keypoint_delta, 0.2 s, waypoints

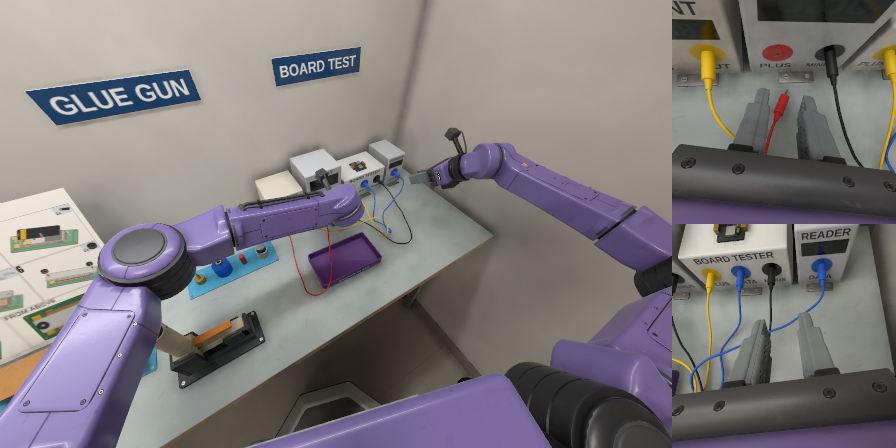R 252 416 568, -47 64 60, 79 -1 62, 30. L -29 484 491, -21 72 66, 95 0 31, 30. Base. Head -13 48. Camera 1333, 0 74 67, 100 0 0

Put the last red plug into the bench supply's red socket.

R500500500 L511472465501501499501501499 B500500500
